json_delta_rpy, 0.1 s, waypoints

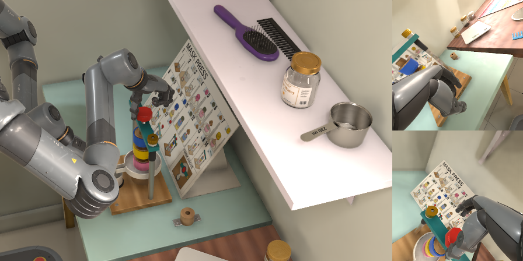R 500 -10 267, 0 0 -100, 94 35 0, 85, tips 12 -8 122, 28 94 125, 6 94 125, -13 40 67. L 305 -60 82, -1 0 -100, -91 42 1, 34, tips 17 -21 124, 26 -72 125, 6 -72 125, -13 -40 66. Base. Camera 141 -1202 1350, 28 67 -68, 94 -32 8

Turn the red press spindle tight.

{"right": {"position": {"x": 21.1, "y": 20.1, "z": -0.1}, "rotation": {"roll": 0.1, "pitch": 0.4, "yaw": -1.1}, "grip": 0.85, "thumb": {"thumb_x": 5.0, "thumb_y": 4.0, "thumb_z": 1.0}, "index": {"index_x": -0.4, "index_y": 0.2, "index_z": 0.0}, "middle": {"middle_x": 0.0, "middle_y": 0.1, "middle_z": 0.0}, "ring": {"ring_x": 0.0, "ring_y": -0.2, "ring_z": 0.0}}, "left": {"position": {"x": 1.0, "y": 0.6, "z": -0.5}, "rotation": {"roll": 0.0, "pitch": 0.0, "yaw": -0.5}, "grip": 0.36, "thumb": {"thumb_x": 0.2, "thumb_y": 0.5, "thumb_z": 0.0}, "index": {"index_x": -0.4, "index_y": 0.0, "index_z": 0.0}, "middle": {"middle_x": 0.0, "middle_y": -0.6, "middle_z": -0.1}, "ring": {"ring_x": -0.2, "ring_y": 0.0, "ring_z": 0.1}}, "base": {"forward": 0.3, "left": 0.0, "turn_left": 0.0}}
